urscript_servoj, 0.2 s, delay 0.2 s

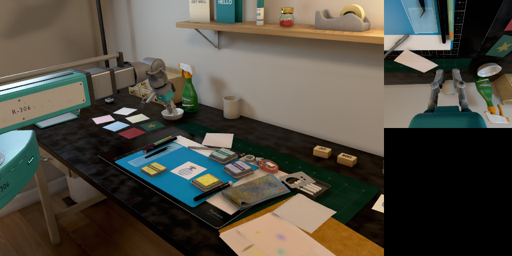R joints -51 63 63 -1 -67 3, 484 526 123, 25 29 -92, -74 67 1, 17. Torso joints 553. Camera 632 -720 570, -6 92 -38, 100 4 -5
servoj([-0.8842, 0.063, 0.063, -0.0115, -1.1754, 0.0546])
rq_move(193)
set_torso([0.553])

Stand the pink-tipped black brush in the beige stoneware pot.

servoj([-0.8838, 0.062, 0.062, -0.0114, -1.1695, 0.0540])
set_torso([0.506])
